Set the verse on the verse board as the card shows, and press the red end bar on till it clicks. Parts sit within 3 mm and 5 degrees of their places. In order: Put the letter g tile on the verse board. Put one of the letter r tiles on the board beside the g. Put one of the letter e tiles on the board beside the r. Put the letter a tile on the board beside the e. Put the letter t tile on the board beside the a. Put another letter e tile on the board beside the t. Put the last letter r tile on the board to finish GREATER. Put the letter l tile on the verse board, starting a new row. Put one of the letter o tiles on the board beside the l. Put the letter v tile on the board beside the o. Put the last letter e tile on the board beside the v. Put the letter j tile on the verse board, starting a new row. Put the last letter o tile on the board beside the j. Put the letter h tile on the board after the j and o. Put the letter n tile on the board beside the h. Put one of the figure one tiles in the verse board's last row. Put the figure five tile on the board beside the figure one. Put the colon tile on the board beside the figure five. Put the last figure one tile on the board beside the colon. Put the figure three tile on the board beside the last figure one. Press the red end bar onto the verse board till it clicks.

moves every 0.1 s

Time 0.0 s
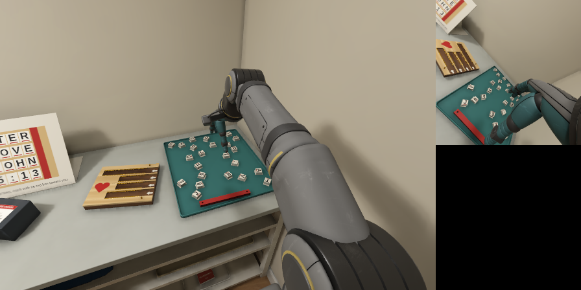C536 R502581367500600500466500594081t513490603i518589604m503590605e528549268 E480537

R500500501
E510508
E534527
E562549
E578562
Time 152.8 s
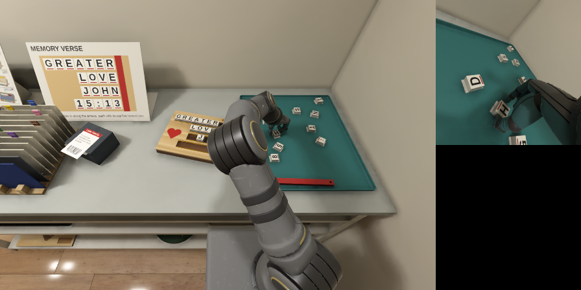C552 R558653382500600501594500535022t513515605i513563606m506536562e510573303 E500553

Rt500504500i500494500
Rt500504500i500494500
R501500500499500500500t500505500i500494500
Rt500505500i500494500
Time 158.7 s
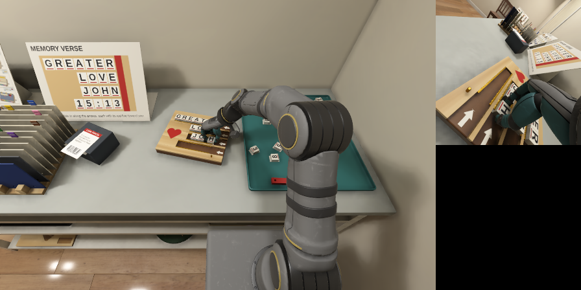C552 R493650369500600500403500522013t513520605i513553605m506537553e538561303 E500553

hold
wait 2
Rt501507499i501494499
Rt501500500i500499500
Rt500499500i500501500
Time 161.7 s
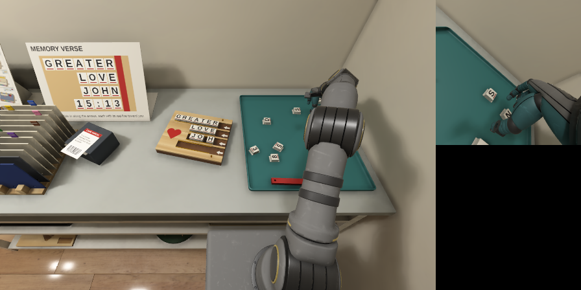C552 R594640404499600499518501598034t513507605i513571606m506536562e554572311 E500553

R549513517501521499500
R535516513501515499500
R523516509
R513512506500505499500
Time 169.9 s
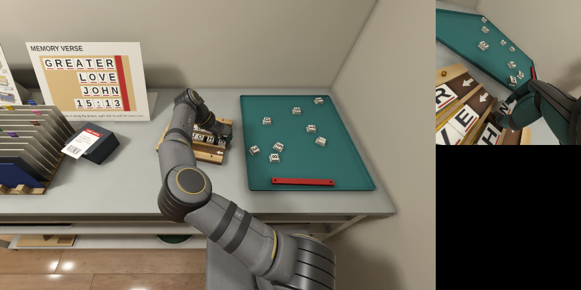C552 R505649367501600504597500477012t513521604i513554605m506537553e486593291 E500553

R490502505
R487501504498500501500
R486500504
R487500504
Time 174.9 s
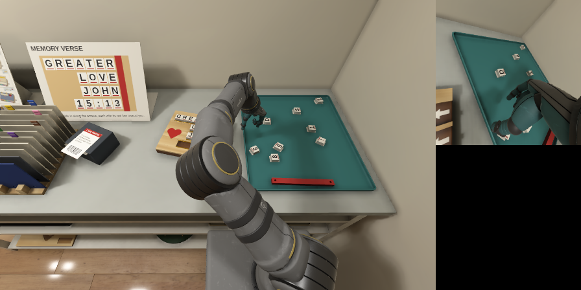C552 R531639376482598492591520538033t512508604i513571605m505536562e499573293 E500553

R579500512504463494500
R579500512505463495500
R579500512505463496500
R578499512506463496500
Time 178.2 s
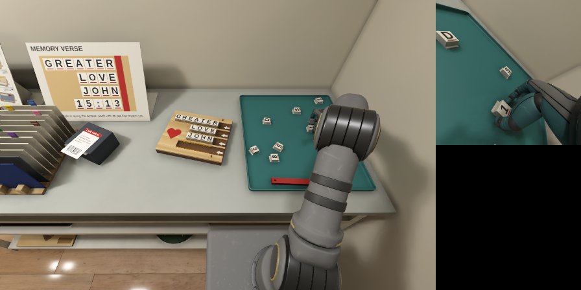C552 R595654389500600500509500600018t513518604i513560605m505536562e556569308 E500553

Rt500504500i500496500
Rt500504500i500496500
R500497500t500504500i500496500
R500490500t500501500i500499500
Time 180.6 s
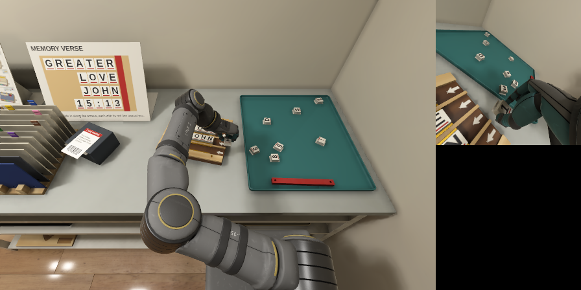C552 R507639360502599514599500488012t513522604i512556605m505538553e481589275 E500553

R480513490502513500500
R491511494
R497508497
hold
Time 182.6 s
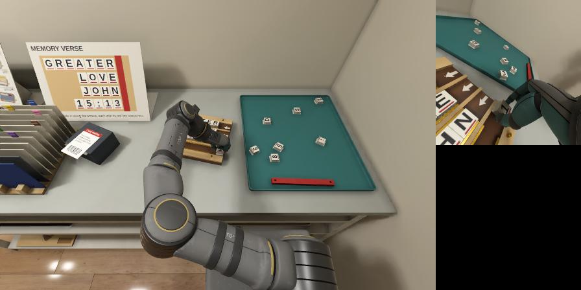C552 R503648357503599516597500477012t513522604i512556605m505538553e480593275 E500553

R500503498494500502500
R501503501489500503500
R500504504487500503500
R498504505488500503500
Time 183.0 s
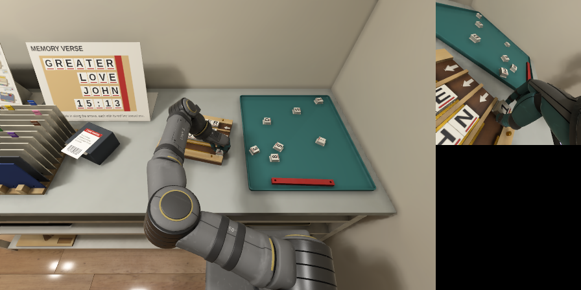C552 R502649356501600505597500477012t513522604i513556605m505538553e481593279 E500553

R494503505
R490502505496500502500
R486501505
R483501505
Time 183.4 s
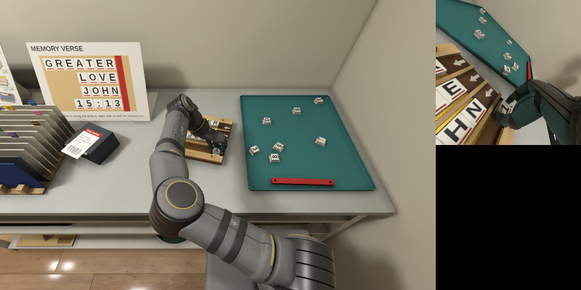C552 R499650358500600500597500477012t513522604i513556605m505538553e482593283 E500553

R482501505
R482501505
R485501504
R488501503
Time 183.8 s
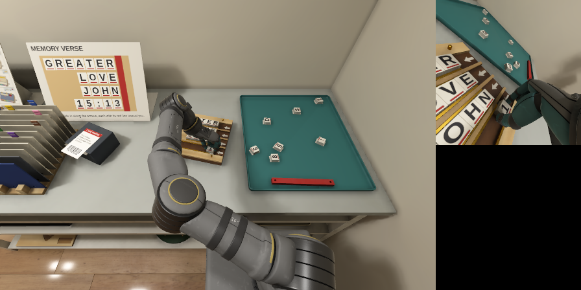C552 R493650359499600500597501477012t513522604i513556605m505538553e483594286 E500553

hold
R496501502
hold
hold
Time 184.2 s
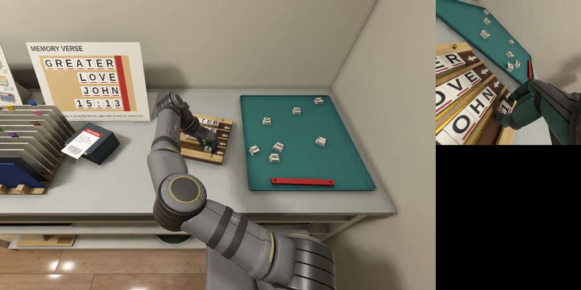C552 R492650359499600500597501477012t513523604i512556605m505538553e483595287 E500553

hold
R501500500t501509498i502491498
Rt500503499i500497499
Rt500499500i500501500
R501499500t500498500i500501500
R501492500t500498500i500502500e499501499
R502484500t500498500i500502500
R507477501499497500500t500494500i500506500m500500501
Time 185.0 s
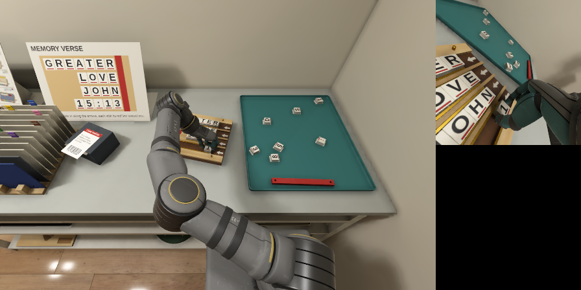C552 R492648359499600500597501477016t513520604i512559605m505538553e483595286 E500553

R514474502498493500500t500489500i500511500m500499505
R528476503497486500500t500488500i500511500m500500506
R541481504496479500500t500492500m500500505
R555488505494472500500m500500505
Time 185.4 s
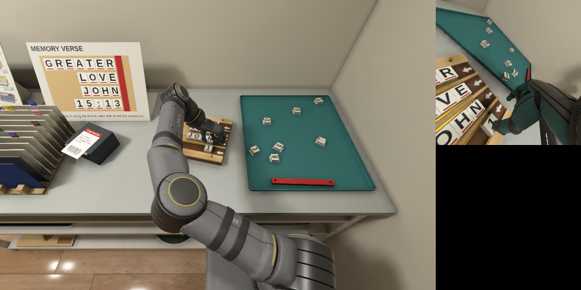C552 R498641360499600498599501489032t512509605i512570605m505537558e483590284 E500553

R565494506493467500500m500499504
R571497506492463499500
R574499506492462498500m500500502e511473492
R575500506493461497500
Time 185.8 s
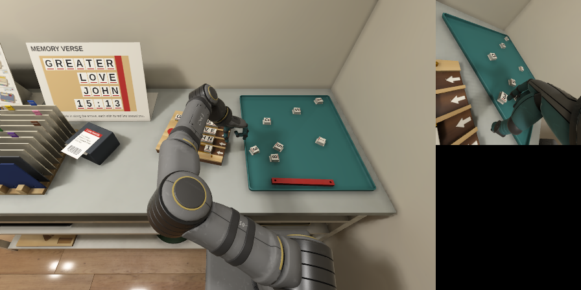C552 R519639362501599489597501526033t512508605i512571605m505536562e486581280 E500553

R575500506493461496500
R573501506494462495500
R569503505494464495500
R560508505496469495500
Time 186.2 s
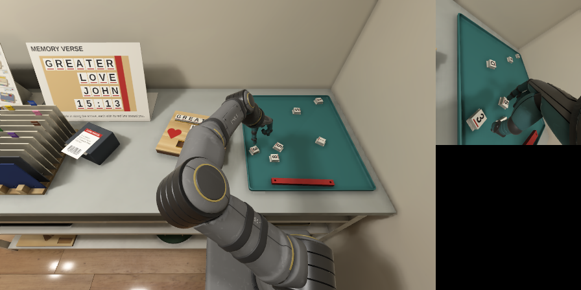C552 R542640364511598484578501562033t512508605i512571605m505537563e493571282 E500553

R549513504497475496500
R536515503498482497500
R525515502499489498500
R516511502500494499500
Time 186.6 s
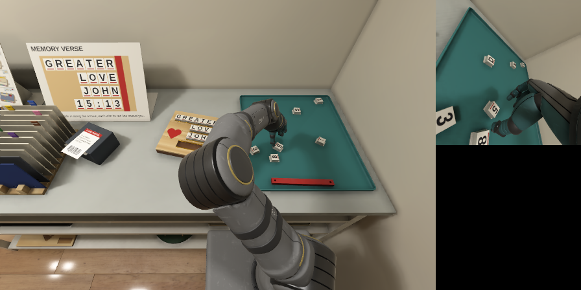C552 R555644365518597484562501578033t512508605i512571605m505537563e501565286 E500553

R509507501
hold
hold
R502500500
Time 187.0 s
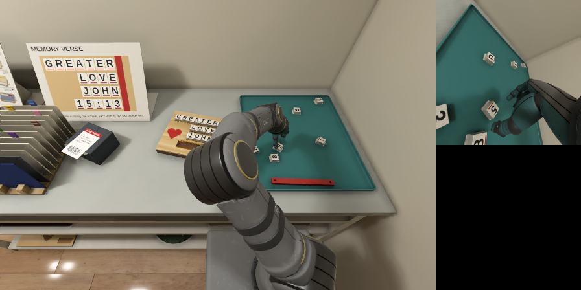C552 R557646365519597485560501580033t512508605i512571605m505537563e503565287 E500553

hold
hold
hold
R501508501t500503500i500497500
R502516502t500505500i500494500
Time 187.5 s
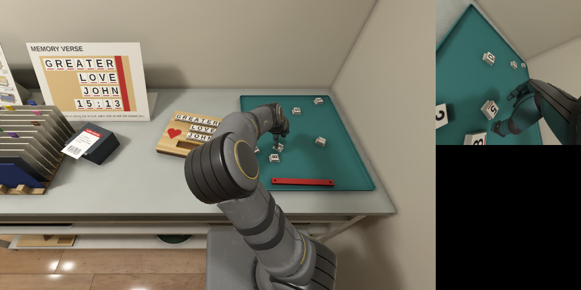C552 R557645365519597485560501580033t512508605i512571605m505537563e503565287 E500553

R503522503
R503522502t500504500i500495500
R501517501t500504500i500495500
R501512501t500504500i500495500
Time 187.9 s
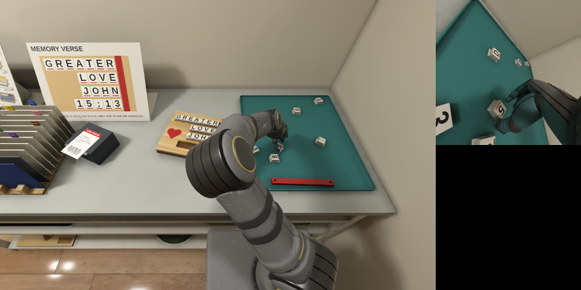C552 R558652366519597485560501580025t513513605i512564605m505537563e502567291 E500553

R500507500t500504500i500495500
Rt500504500i500495500
R501501500500500499500t500504500i500496500
Rt500505500i500495500
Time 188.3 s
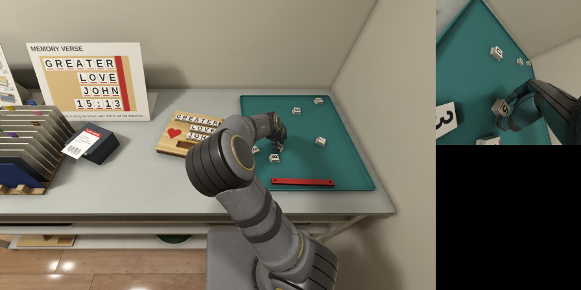C552 R558654366519597485560501580018t513517605i513559605m505537562e502568291 E500553

Rt500505500i500495500
R500498500t500505500i500495500
R500490500t500502500i500498500
R500481500500499500500t500506498i501494498m500500499
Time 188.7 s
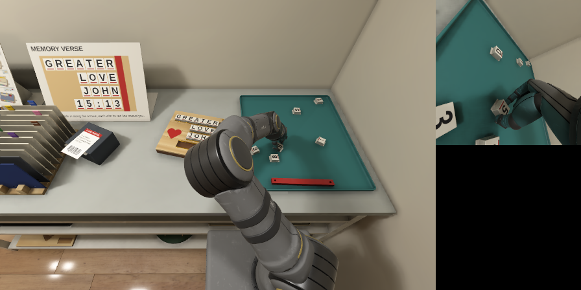C552 R558654366520597485560500580013t513520605i512556606m505537562e502568291 E500553

R497474501499496501500t501511497i502490497m500500497
R493472502498491501500t501512496i502488496
R484474503497483502500t501513497i502488497m500500497
R475477504495475503500m500500497
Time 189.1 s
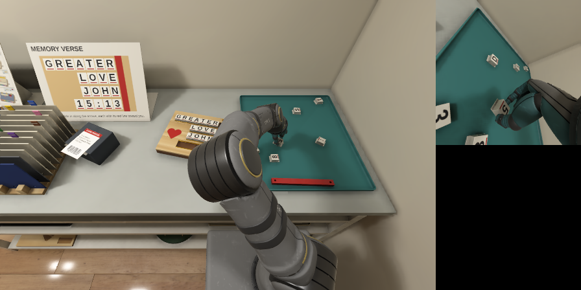C552 R556645366520597485554502584012t513521604i513555605m505537560e505563287 E500553

R466481505493466505500
R459484506492459507500i501488496m500500497
R456489505492455508500
R454493503494453509500
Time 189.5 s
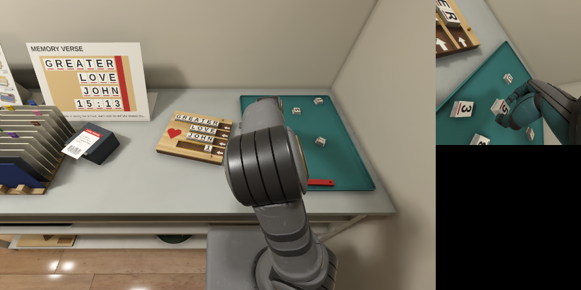C552 R544641368520597485516512598012t513522604i513555605m505537556e518554282 E500553

R453495499495452509500m500500498
R453496496497451510500
R453496492499451510500
R454497488500451510500m500501498
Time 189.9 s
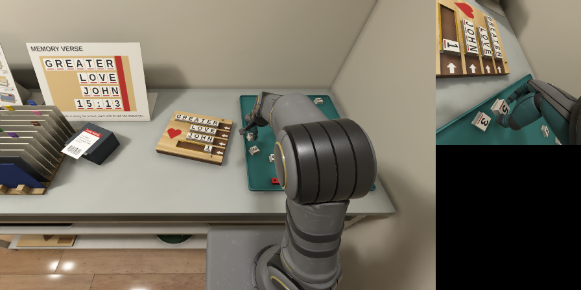C552 R531640367518598489471516594012t513521604i513555605m505537555e531550281 E500553

R454498484502452510500
R454498481503452510500
R456499479504453509500
R459500479505455508500e498502504
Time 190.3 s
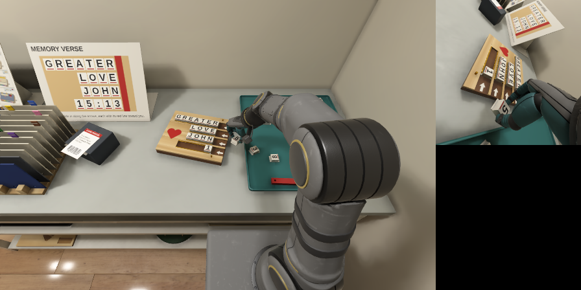C552 R517639362512599499426510567012t513521604i513555605m505538553e535549281 E500553

R464503481505461507500
R470506485504469506500
R479509491503478504500
R486511496502486503500
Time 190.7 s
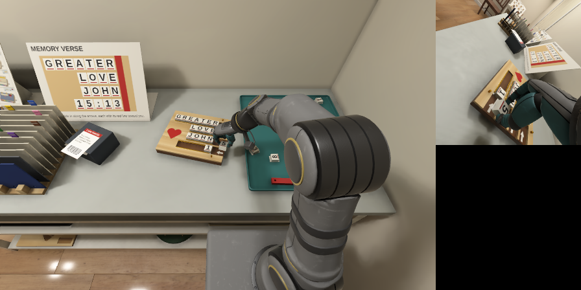C552 R504640356504600508404501529012t513521604i513555605m505538553e533550283 E500553

R492510500
R496507501500497501500
hold
hold
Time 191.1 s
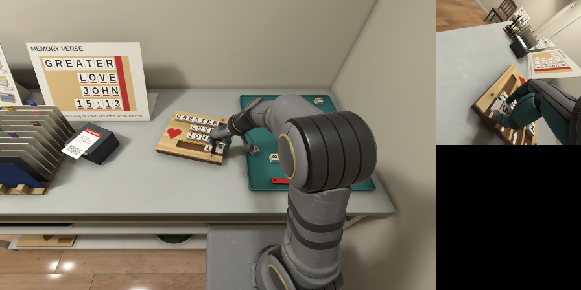C552 R502643356502600509403500523012t513521604i513555605m505538553e532551285 E500553

R500500501
hold
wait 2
R501507500
R501513500
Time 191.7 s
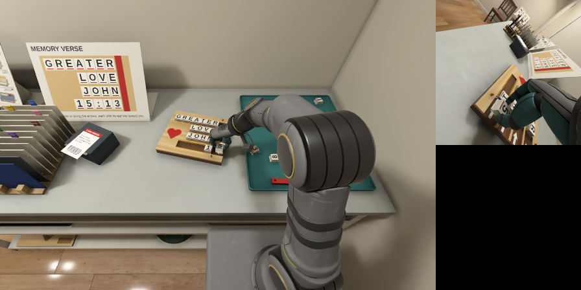C552 R502643356502600509403500523012t513521604i513555605m505538553e532551286 E500553

R501515501
R500513501
R501508503
R501505504
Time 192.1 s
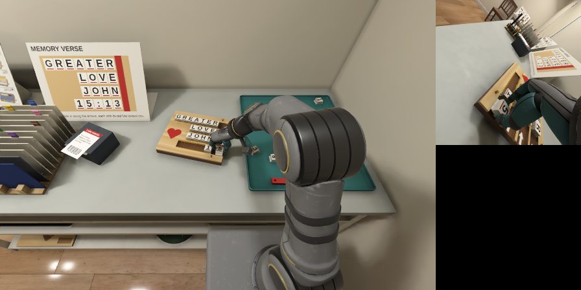C552 R502648357502600509403500523012t513521604i513555605m505538553e531553288 E500553

R501503503505500498500
R500503500511500497500
R498504497513500497500
R497505497512500497500
